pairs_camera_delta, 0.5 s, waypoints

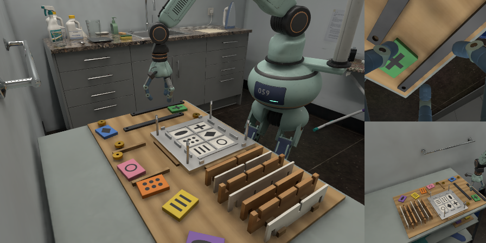R -86 -106 994, 1 89 46, -68 -33 65, 75, tips 0 -46 146, 40 23 146, -40 23 146. Base. Camera 446, -1 -89 -46

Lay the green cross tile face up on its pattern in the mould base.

position x=+26 y=+0 z=+4 rotation rx=+0.7 ry=+42.5 rz=+21.5 grip=+1 thumb thumb_x=+0 thumb_y=+0 thumb_z=+0 index index_x=+1 index_y=+0 index_z=+0 middle middle_x=-1 middle_y=+0 middle_z=+0
